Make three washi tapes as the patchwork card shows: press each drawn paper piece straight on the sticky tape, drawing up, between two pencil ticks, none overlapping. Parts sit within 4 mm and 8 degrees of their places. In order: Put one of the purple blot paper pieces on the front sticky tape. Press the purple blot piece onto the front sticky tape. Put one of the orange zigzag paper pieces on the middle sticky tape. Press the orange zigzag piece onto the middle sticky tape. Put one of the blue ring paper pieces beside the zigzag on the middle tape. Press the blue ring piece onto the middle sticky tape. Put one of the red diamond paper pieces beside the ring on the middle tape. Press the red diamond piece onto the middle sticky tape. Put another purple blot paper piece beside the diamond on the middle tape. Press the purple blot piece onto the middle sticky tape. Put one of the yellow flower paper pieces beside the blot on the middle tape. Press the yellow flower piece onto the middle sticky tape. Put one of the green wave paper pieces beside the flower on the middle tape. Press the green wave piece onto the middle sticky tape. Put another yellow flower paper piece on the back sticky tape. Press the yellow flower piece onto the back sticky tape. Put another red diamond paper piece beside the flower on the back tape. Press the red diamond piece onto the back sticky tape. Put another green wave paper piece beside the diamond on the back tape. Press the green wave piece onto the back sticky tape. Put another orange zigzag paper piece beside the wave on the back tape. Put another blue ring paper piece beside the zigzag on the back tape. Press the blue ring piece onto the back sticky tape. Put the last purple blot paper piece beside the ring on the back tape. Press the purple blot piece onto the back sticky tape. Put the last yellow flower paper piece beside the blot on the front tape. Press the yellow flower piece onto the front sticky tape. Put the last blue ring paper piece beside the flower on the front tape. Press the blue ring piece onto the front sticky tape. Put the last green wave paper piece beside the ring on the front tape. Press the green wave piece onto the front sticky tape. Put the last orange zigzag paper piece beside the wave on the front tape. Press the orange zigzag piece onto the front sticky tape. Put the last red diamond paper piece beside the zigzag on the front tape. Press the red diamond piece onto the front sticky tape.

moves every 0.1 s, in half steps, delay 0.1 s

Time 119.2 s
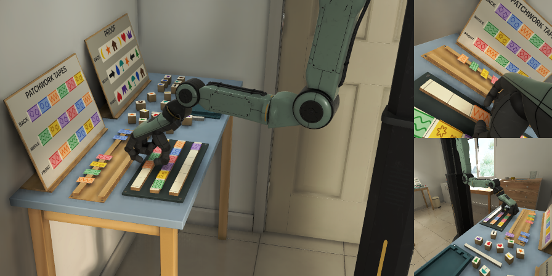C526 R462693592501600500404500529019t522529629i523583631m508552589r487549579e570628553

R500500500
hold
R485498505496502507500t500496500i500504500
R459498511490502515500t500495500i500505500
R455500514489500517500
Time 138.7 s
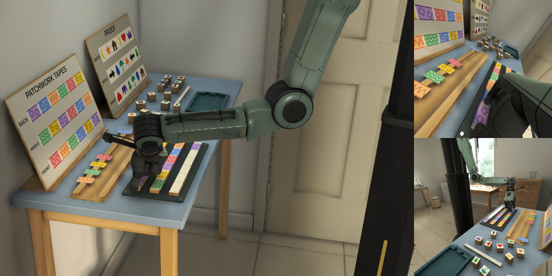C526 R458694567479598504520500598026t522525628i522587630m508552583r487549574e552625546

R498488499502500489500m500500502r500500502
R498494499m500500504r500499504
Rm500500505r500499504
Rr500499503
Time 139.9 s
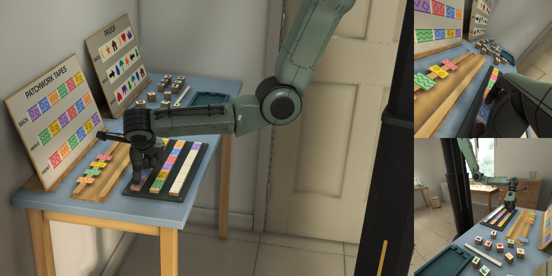C526 R459693576493599507520494598026t522525628i522588630m508552589r487548579e545624547

hold
hold
R491488506501486498500
R480474513502472497500t500499501
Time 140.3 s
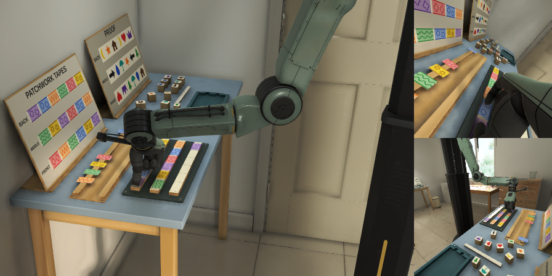C526 R459694575492599507520494598026t522525628i522588630m508552589r487548579e545624547

R464470522501454496500
R453478529501438496500
R449488531499432497500
R450494529499434497500
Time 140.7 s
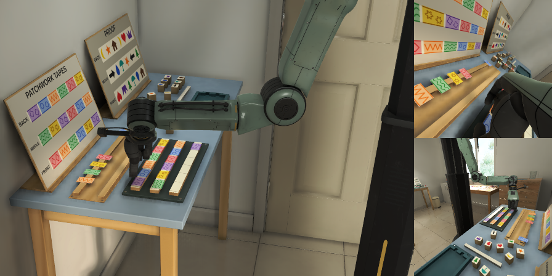C526 R451689580494600505487494599027t522524629i522588630m508552589r487548579e549625549

R451496528501438498500
R454498527501442498500
R458502525501446498500
R459504523500448500500
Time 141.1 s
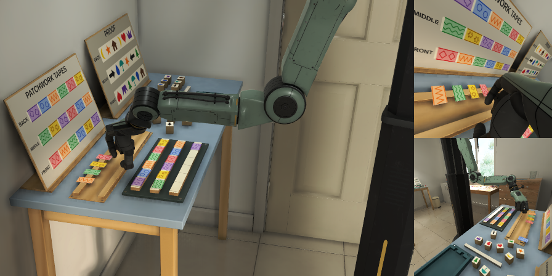C526 R441689586496600502443496582027t522524629i522588630m508552589r487548579e550625552

R461506523498448499500
R461506523499450497500
R462506521501452498500
R464508519498454499500
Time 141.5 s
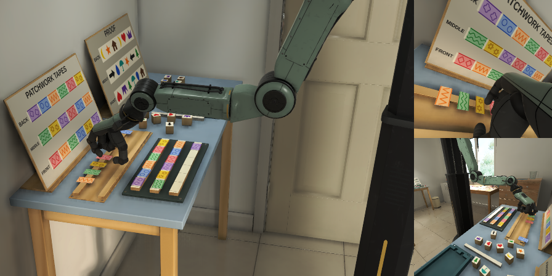C526 R433690590497600501418497557027t522524629i522588630m508552589r487548579e545623557

R469512518498460499500
R473514516498466499500
R485510509500480500500
R493502503
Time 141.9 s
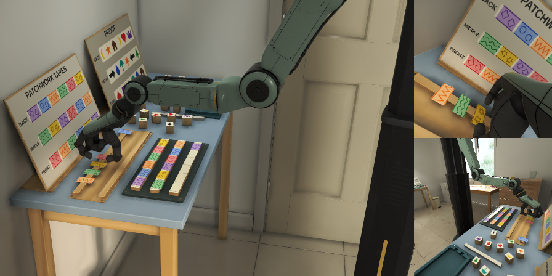C526 R425693594499600500403499525027t522524629i522588630m508552589r487548579e536619564

hold
hold
hold
R500514500
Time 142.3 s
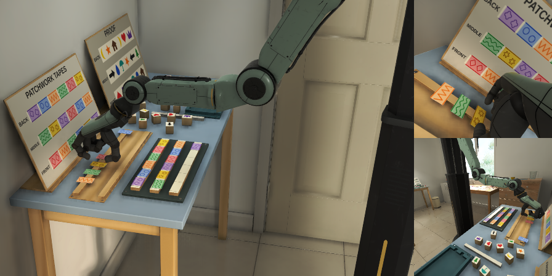C526 R425693595499600501403499523027t522524629i522588630m508552589r487548579e535619564

R502526501
R500520500
R500508500
hold
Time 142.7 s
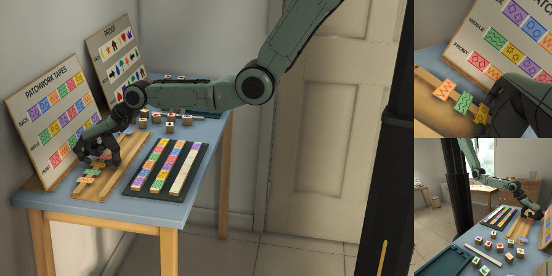C526 R425697595499600501403499523027t522524629i522588630m508552589r487548579e534618564

hold
hold
Rt500502500i500499500
Rt500505500i500495500
hold
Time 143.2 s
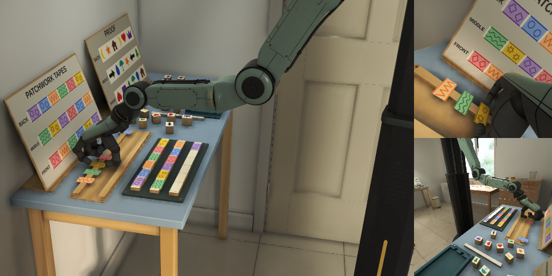C526 R425697595499600501403499523026t522524629i522588630m508552589r487548579e534618564

Rt500504500i500495500
Rt500499500i500499500
Rt500499500m500500498r500500498
Rm500500497r500500497
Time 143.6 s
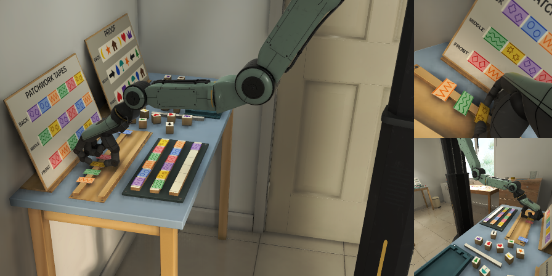C526 R425697595499600501403499523021t522528629i523584630m508552589r487548579e534618564

R498500499t501502500i500499500m500500496r500500497
R500498500m500500497r500501497
R500496500
R502492501500502500500i500498500m500500499
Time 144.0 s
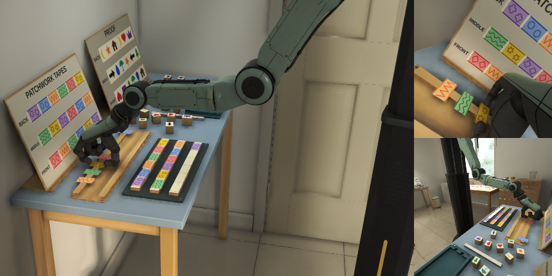C526 R425696595499600501403499523021t522528629i523584630m508552585r487549576e534618564

R514482504499510502500
R533474507498520503500t500502499m500500499
R562476512497536505500
R583480519496550507500
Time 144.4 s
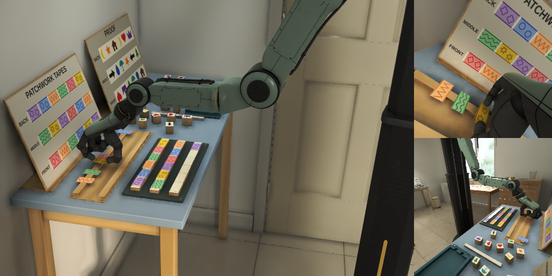C526 R427694595498600500404498528021t523528629i523584631m508552584r487550575e540621563

R594488521496558507500
R596492522496560507500
R598496521494562506500
R603498522494566506500
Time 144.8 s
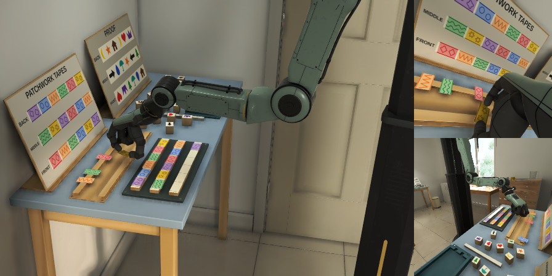C526 R445690599492600498421495562020t523529629i522584631m508552583r487550575e559627556

R607500522496568507500
R612502523495570508500
R617504526495572508500
R611508524496570507500
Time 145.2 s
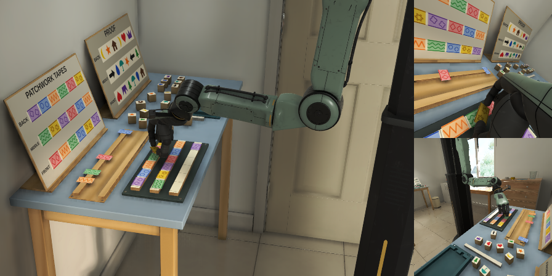C526 R470689605484599499467496594020t523529629i522584631m508552583r487550575e575629550

R598512521497564505500
R576514516496550502500
R553514511496532502500
R527510506499518502500
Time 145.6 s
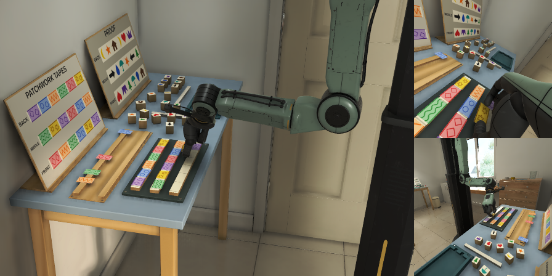C526 R491691610479598504513499599020t523529629i522584631m508552583r487550575e584628547

R509504501
hold
R500502500499500497500
hold
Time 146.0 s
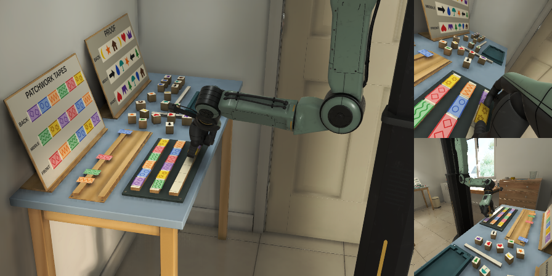C526 R495692610478597505521500598020t522529629i522584631m508552583r487550575e585628546

hold
R499504502499500497500
R497510501498502492500
R497512501498502492500
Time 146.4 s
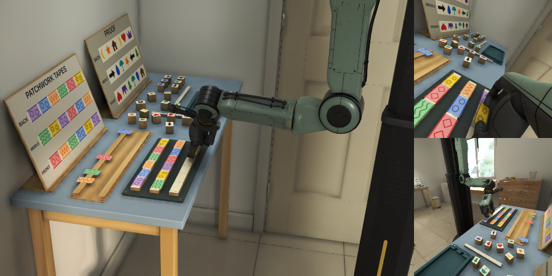C526 R495693611480598505521500598020t522529629i522584631m508552583r487550575e584628547

R497508501
R500504500
hold
hold
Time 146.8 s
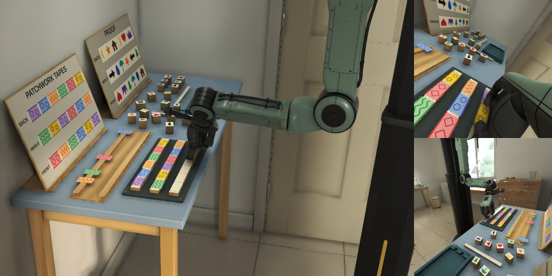C526 R494694611483599504522500598020t522529629i523584631m508552583r487550575e582629548

hold
Rt500501500
Rt500501500i500499500
Rt500499500i500501500
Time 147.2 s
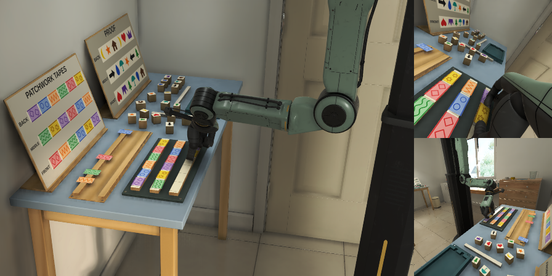C526 R494694611483599504522500598020t522528629i523584631m508552583r487550575e582629548

hold
Rt500498500i500502500
Rt500498500i500502500
Rt500496500i500504500
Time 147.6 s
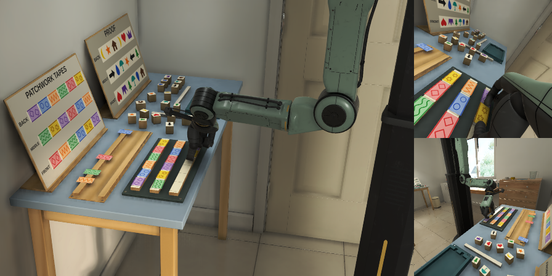C526 R494694611483599504522500598022t522527629i523585630m508552583r487550575e582629548

Rt500498500i499504500
hold
Ri499502500
R500498500
R500492500502502497500
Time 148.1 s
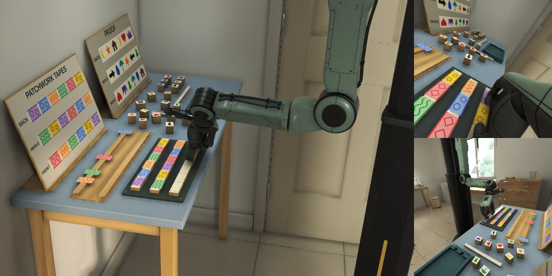C526 R494694611483599504522500598027t522525629i522588630m508552583r487550575e582629548

R500488500m500500502r500500501
R498490499502500497500i500499500m500500504r500499503
R500498500501500498500m500500504r500499504
Rm500500503
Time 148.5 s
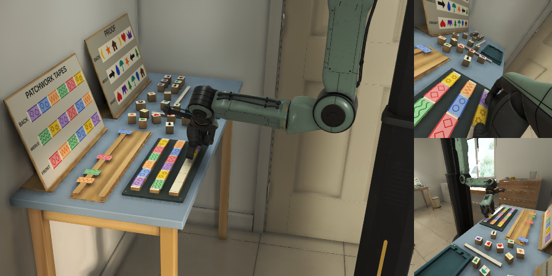C526 R495692611485599506523498597027t522525629i522589630m508552585r487549576e581629548

Rm500500502r500500502
R501500510501500498500
R505500537502500489500m500500501
R507500552503500485500
